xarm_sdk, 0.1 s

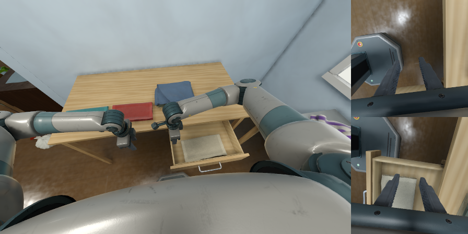R 389 -40 877, 0 0 -100, 100 1 0, 49. L 387 190 877, 0 -1 -100, 100 1 0, 46. Base. Head -9 57. Camera 124 -9 1524, 53 -8 -84, -15 -99 0
right.set_servo_cartesian([389.3, -40.1, 877.4, -180.0, 0.2, 90.5])
right.set_gripper_position(328)
left.set_servo_cartesian([387.3, 189.8, 876.8, -179.9, 0.3, 90.6])
left.set_gripper_position(306)
base.move(0.0, 0.0, 0.0)
head.move(-8.7, 57.3)

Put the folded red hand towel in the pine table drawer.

right.set_servo_cartesian([433.2, -1.9, 879.6, -180.8, 0.3, 90.0])
right.set_gripper_position(348)
left.set_servo_cartesian([433.4, 228.8, 880.0, -180.8, 0.5, 90.2])
left.set_gripper_position(346)
base.move(0.0, 0.2, 0.0)
